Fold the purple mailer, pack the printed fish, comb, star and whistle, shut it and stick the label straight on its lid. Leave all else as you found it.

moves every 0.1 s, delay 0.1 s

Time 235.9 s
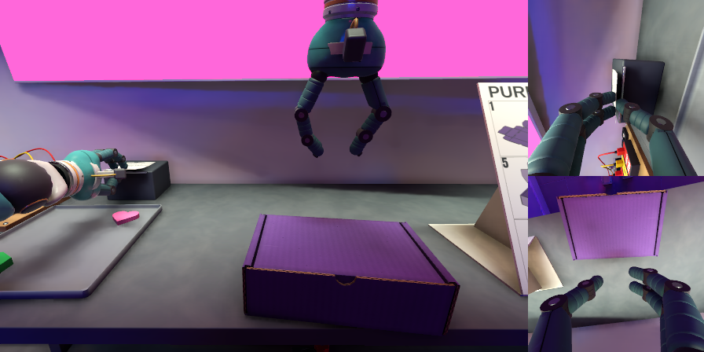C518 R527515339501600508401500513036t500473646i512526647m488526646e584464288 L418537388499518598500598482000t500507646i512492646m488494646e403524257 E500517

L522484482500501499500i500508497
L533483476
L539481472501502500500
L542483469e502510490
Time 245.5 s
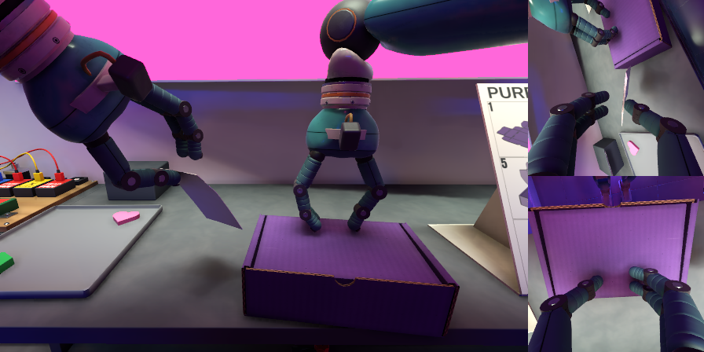C517 R527540332498600491401499513037t500473646i512526647m488527647e583477288 L475518325542569559462572442018t500519645i512484647m488483646e397519258 E500517

R500468502501500499500m500504501 Lt500496500i500505500m500505500
R501459509507500498500m500495498e501474500 Lt500496500i500505500
R502459515511500498500m500493497e502472499 L501501499502499500500t500496500i500505500m500505500
R502466517511500498500m500493498 L509503497509493497500t500496500i500505500m500505500
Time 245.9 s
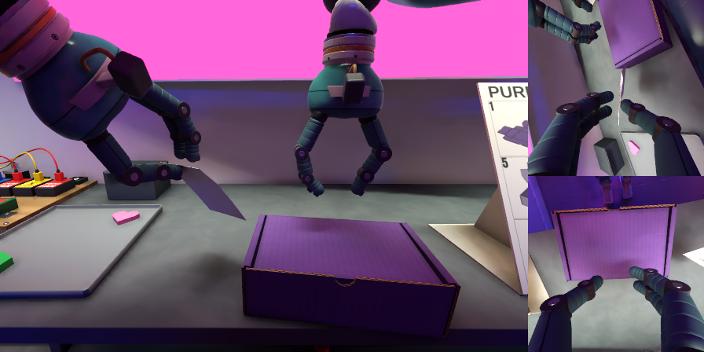C518 R527525335500600497401500513039t500473646i512526647m488531648e583470289 L475517325541569559462572442008t500514645i512489647m488488646e397519258 E500517

R502474514510500499500 L518505494517487494500t500496500i500505500m500505500
R502487508 L524506492520484492500t500496500i500505500m500505500
R501496503502500500500 L526504492521484492500t500496501i500503500m500505500
L527505492519485493500t500500501i500501500m500501500
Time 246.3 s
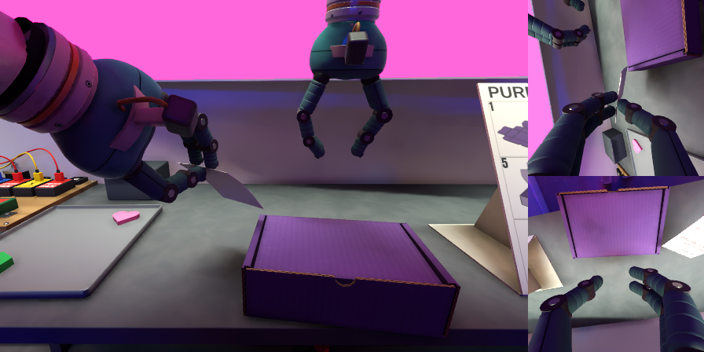C518 R528516340501600509401500513036t500473646i512526647m488526647e584463288 L483519323533549581479587456000t500510645i512494647m488493647e404529253 E500517

L530506491516487494500t500497498i500504498m500503498
L531507491511491496500t500493496i500507497m500505497
L531508491508495498500t500490494i500509495m500507496
L531509492506496499500t500490495i500508496
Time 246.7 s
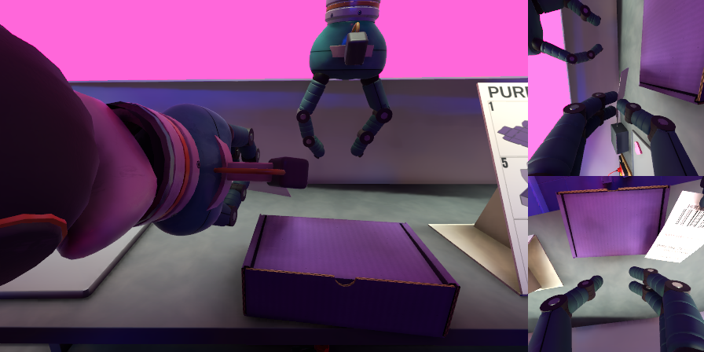C518 R528516340501600509401500513036t500473646i512526647m488526647e584463288 L496521320522528593492596473000t500509645i512495647m488494646e421543245 E500517

L531510492504496498500i500508496m500508497e530509494
L531510492504496498500e528506495
R500501499 L531510492505496499500
R499507496501500500500 L531510492504497499500t500490496m500507497
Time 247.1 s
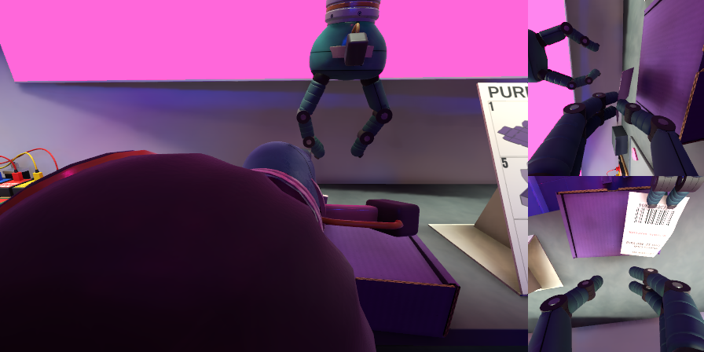C518 R528516340501600509401500513036t500473646i512526647m488526647e584463288 L509524316517520596495598480000t500509645i512496646m488495646e434547242 E500517

R499514493503500499500 L530511492503497498500i500507497
R499517492504500499500 L525514493500498499500
R499517491504500500500 L518517495497498500500
R499516491504500500500 L508517497493499501500e510500498
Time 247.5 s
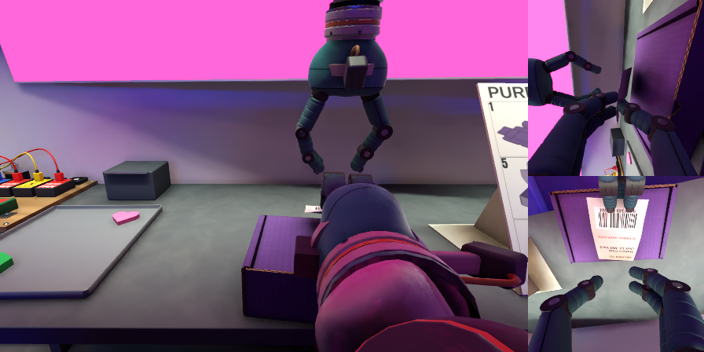C518 R527522337502599513401500513036t500473646i512526647m488526647e586465287 L521530313514518597497598482000t500508645i512496646m488495646e446549238 E500517

R499513493503500500500 L502514498491500501500
R499508496 L500508499493500501500
hold
hold
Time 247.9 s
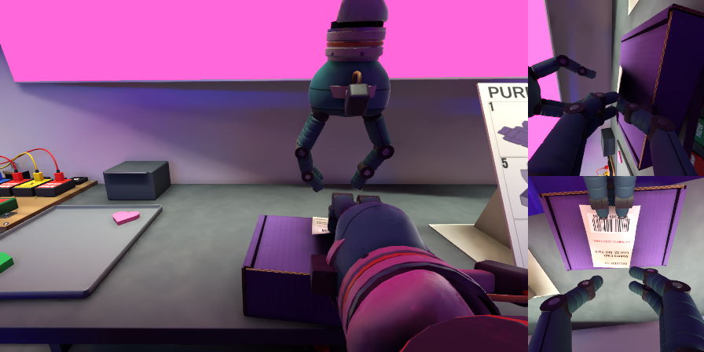C518 R527526335502599517401500513036t500473646i512526647m488526647e589468286 L523535312513528595496596473000t500508645i512496646m488495646e450549237 E500517

hold
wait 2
L499500499
hold
hold
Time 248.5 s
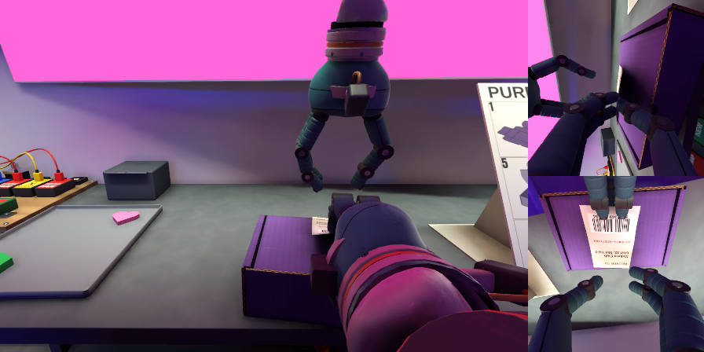C518 R527526335502599517401500513036t500473646i512526647m488526647e589468286 L522535312513528595496596473000t500508645i512496646m488495646e450549237 E500517

hold
L500500500500499500500
L499500499500497500500
L500500498500495500500
L500500499500495500500
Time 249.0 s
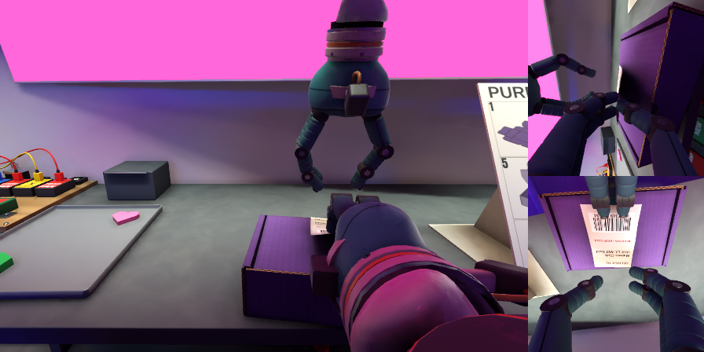C518 R527526335502599517401500513036t500473646i512526647m488526647e589468286 L522535312511528596497596473000t500508645i512496646m488495646e450549237 E500517

L500500499500497500500
L499500499500498500500
hold
L500501500500499500500
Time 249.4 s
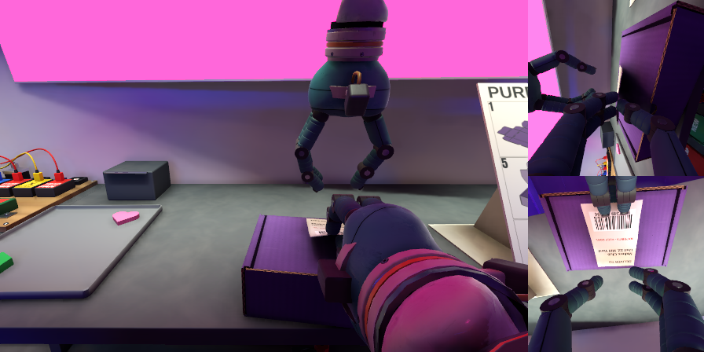C518 R527526335502599517401500513036t500473646i512526647m488526647e589468287 L522535311506528596498596472000t500508645i512496646m488495646e453549236 E500517

hold
hold
R500507498495500500500
R500514496489500501500 L501500501
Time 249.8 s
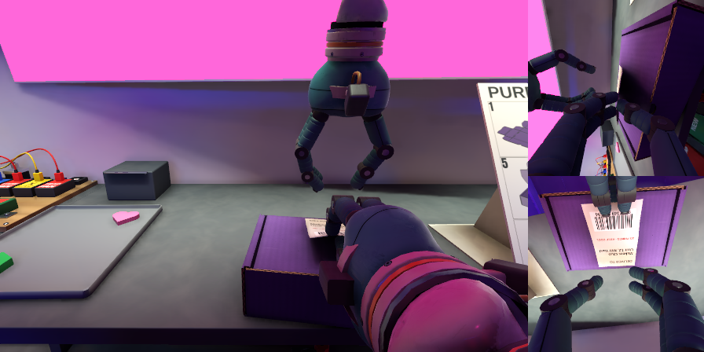C518 R527526335502599517401500513036t500473646i512526647m488526647e589468287 L522535311505528596499596473000t500508645i512496646m488495646e454549236 E500517

R499518496486500502500 L501500502500499500500
R499519495485500502500
R500518496488501502500 L501500500
R500516497492500501500 L501500500
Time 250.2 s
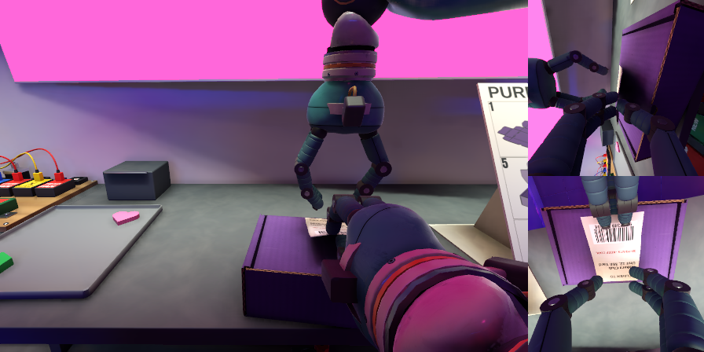C518 R527533333500600498401500513036t500473646i512526647m488526647e585473288 L522535312504527596499596473000t500508645i512496646m488495646e454549236 E500517

R500513498496500500500 L501500501
R500511500
R500509501 L500501501
R500509500 L500501501
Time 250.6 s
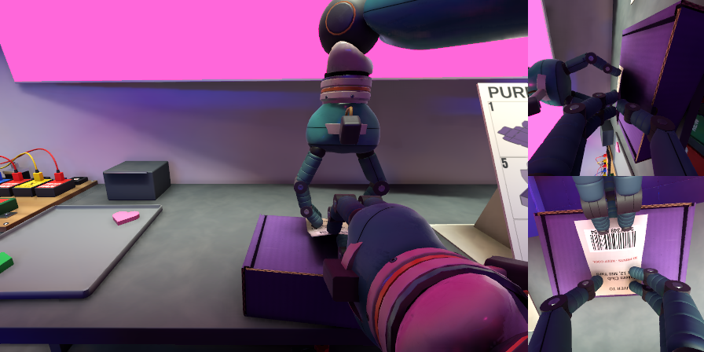C518 R527539332499599490401500514036t500473646i512526647m488526647e583477288 L522535312504527596499596473000t500508645i512496646m488495646e455549236 E500517

R500509499 L500501501
R501510499499500500500m500501500 L500502502
R501510499i500502501m500502501
hold
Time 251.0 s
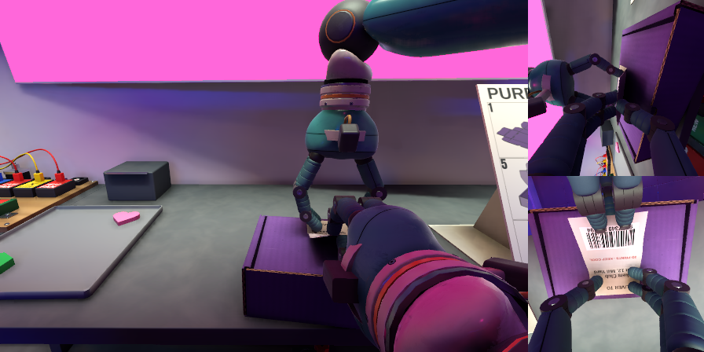C517 R526540332498600491401499514034t500473646i512524646m488525646e583478289 L522535312504527596499596473000t500508645i512496646m488495646e455549236 E500517

Rm500502501
Ri500503501m500503502
Lt500493497i500506498m500505498
Rt500499500 Lt500498499i500502499m500502499
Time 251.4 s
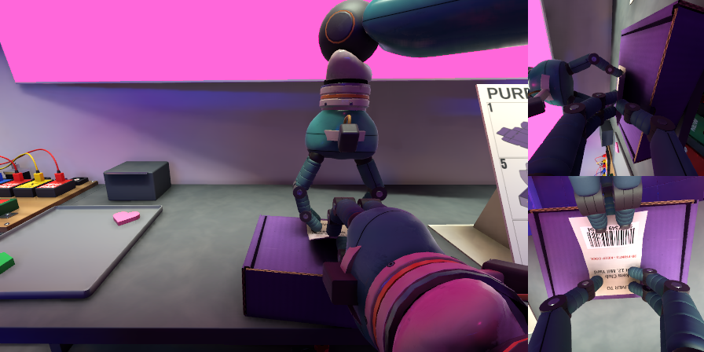C517 R526540332498600490401499514035t500473645i512525646m488525645e583478289 L522536312504528596499596472000t500508645i512496646m488494646e455549236 E500517

Rm500504502 Lt500501500i500499500m500499500
Lt500502500i500498500m500498500
Rm500505503 Lt500503500i500497500m500497500
Ri500499500 Lt500505500i500496500m500496500
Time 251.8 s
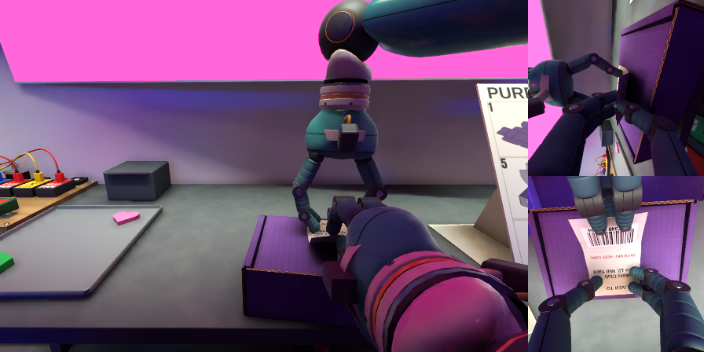C517 R526540332498600491401499514036t500473645i512527647m488524645e583478289 L522536313504528596499596472000t500509645i512494647m488493647e455549236 E500517

Rt500500501 Lt500512500i500488500m500489500
Rm500506504 Lt500513500
Lt500512500
Rm500507503 Lt500509501i500496500
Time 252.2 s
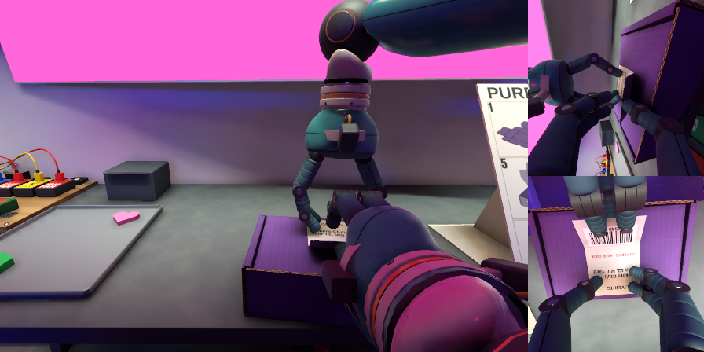C517 R526540332498600491401499514036t500473645i512526647m488524646e583478289 L522535313504527596499596473017t500519645i512485647m488484646e455549236 E500517

hold
Rm500508503
Rm500508503
Rm500509503 Lt500502502
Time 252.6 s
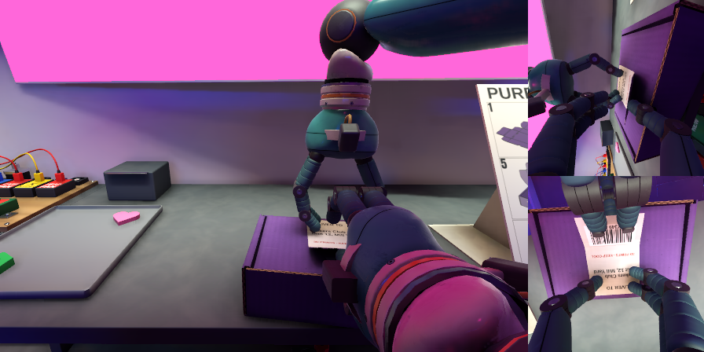C517 R526540332497600491401499514035t500473646i512526647m488524646e583478289 L522535312504527596499596473026t500525645i512481647m488481646e455549236 E500517

hold
Lt500501502
R501509499m500510503 Lt500501501
R501504499 Lt500501501
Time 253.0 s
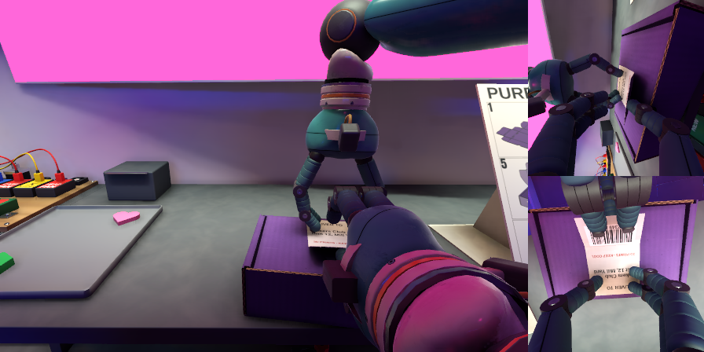C517 R526540332497600491401499514035t500473646i512526647m488524646e583478289 L522535312504527596499596473025t500524646i512481647m488481646e455549236 E500517

R501499499m500510503e499495501 Lt500501501
R500495495m500510503
R498493491 Lt500500501
R498496489m500498499 Lt500499500
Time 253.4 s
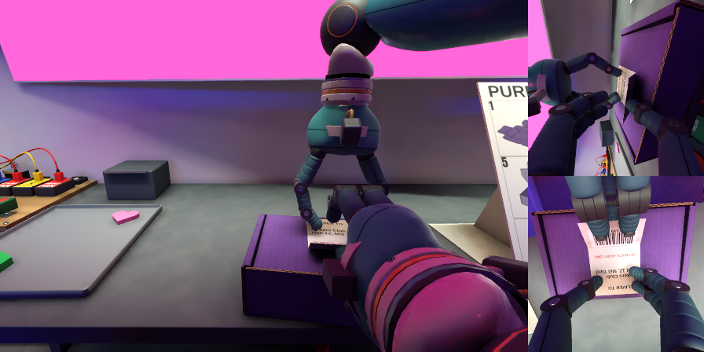C518 R526539331498599490401499514039t500473646i512526647m488532649e584476288 L522535313504528596499596472025t500523646i512481647m488481646e455549236 E500517

R499503489m500493498
R499509494m500493498 Lt500499499
R500511499m500495498 Lt500499499
R500511500
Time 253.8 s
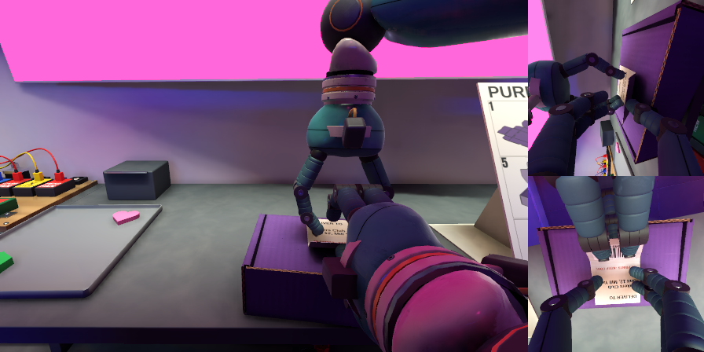C518 R526539327498599490401500514038t500473646i512526647m488529648e585476288 L522535313504527596499596473024t500523646i512481647m488481646e455549236 E500517

R501510499
Lt500498499
hold
Rm500498501 Lt500497499
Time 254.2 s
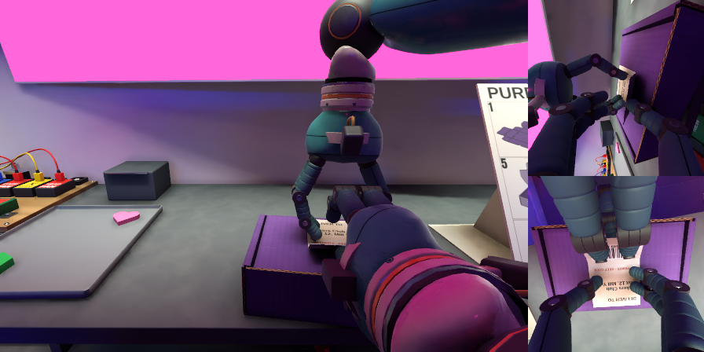C517 R525540327498600490401499514037t500473646i512526647m488527646e585477288 L522535313504527596499596473025t500523646i512481647m488481646e455549237 E500517

hold
Rt500501500
Lt500497499
Rm500498502
L500499499
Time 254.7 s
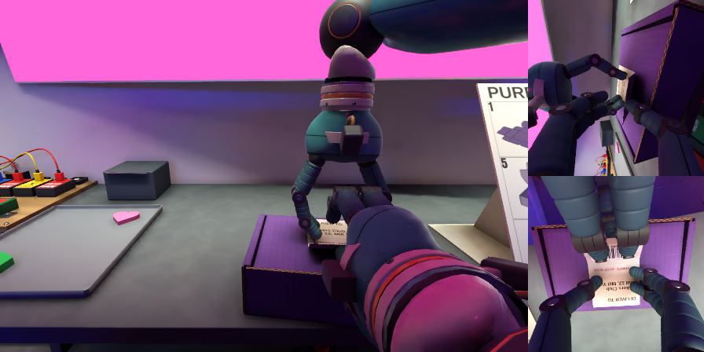C517 R525540327498600491401499514037t500472646i512526647m488527646e585477288 L522535313504527596499596473024t500522646i512481647m488481646e455549236 E500517

L500499497
Rt500501499 L500500495
L499501495
Rt500502499 Lt500500501
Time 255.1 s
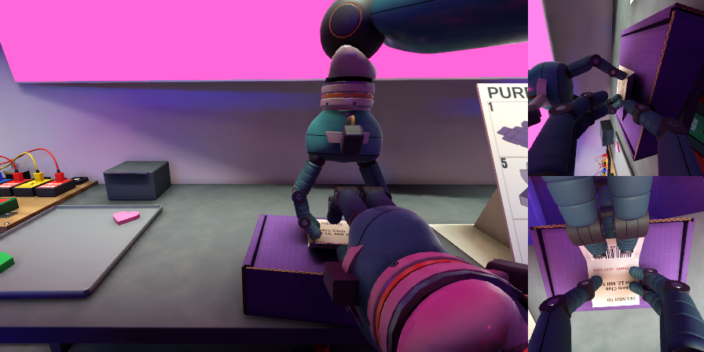C517 R525540327497600491401499514037t500472646i512526647m488526646e586477288 L522535311504527596499596473022t500520645i512481647m488481646e455549236 E500517

Rt500501500
Rt500500501
hold
Rt500499501m500500502
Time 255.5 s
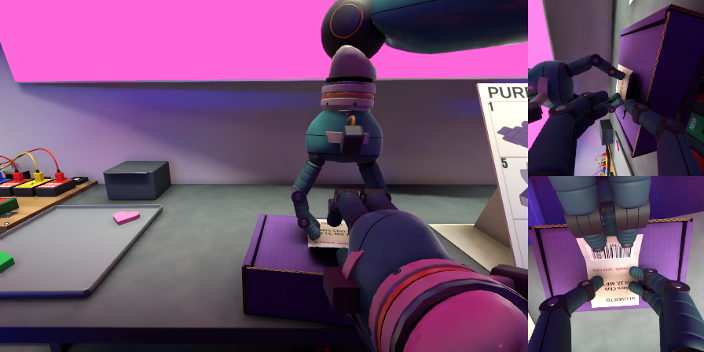C517 R525540327497600491401498513035t500474645i512526647m488525646e586477288 L522535310504527596499596473022t500520646i512481647m488481646e454549235 E500517

Rm500500502
hold
Rt500498501m500501502 L501500501
Rt500498500
hold
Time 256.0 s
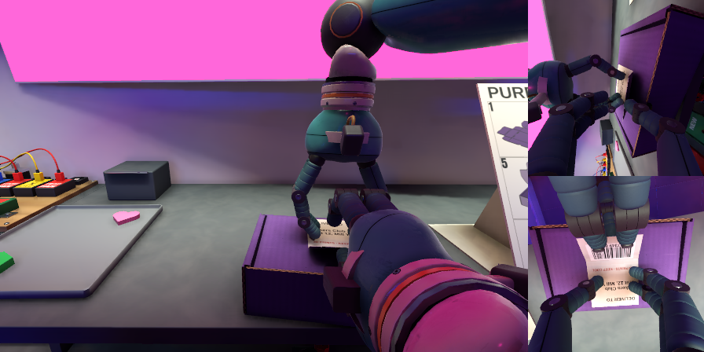C517 R525540327497600491401498513035t500474646i512526647m488525647e586477288 L522535310504527596499596473022t500520646i512481647m488481646e454549235 E500517

Rt500497500
Rm500502501
L500501499
L499501495
Rm500502502 L498500491500502500500
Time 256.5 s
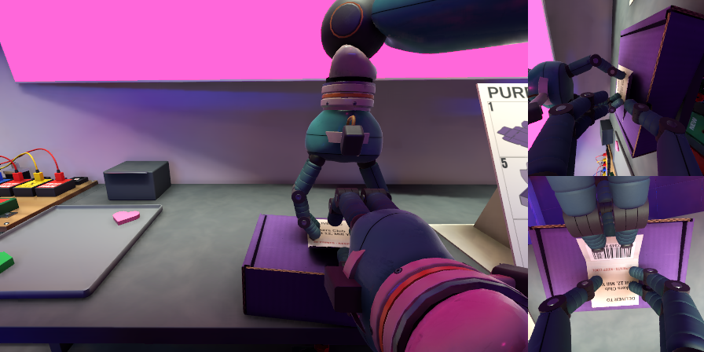C517 R525540327497600491401498514036t500473645i512526647m488525646e586477288 L522535310504527596499596473022t500520646i512481647m488481646e455549235 E500517

Rm500502502 L497499489500505500500
L498500491500506500500e486502499
Rt500499501 L499501496e491500502
Rm500503502
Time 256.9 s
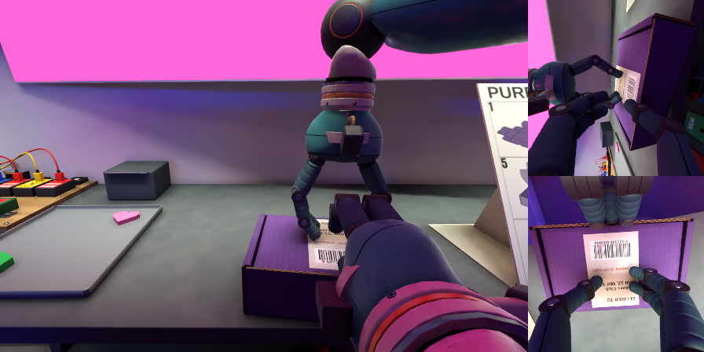C517 R525540327497600491401498514036t500473645i512526647m488526646e586477288 L521535306509527596497596473022t500520646i512481647m488481646e450551233 E500517

hold
hold
L488499502503500499500
Rt500498501 L475497505506501499500
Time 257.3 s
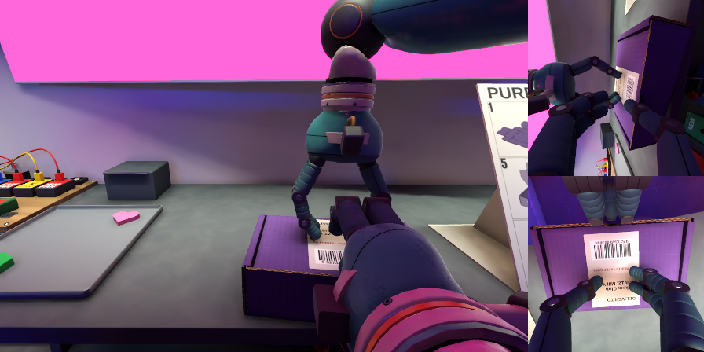C517 R525540327497600491401498514036t500473645i512526647m488526646e586477288 L521535306510527596497596473022t500520646i512481647m488481646e450550234 E500517

L463497508506504499500
L454496511504506499500e440496502
R502504500 L448494516501510500500e429486508
R502498499m500502503 L447491522497513502500e423474513
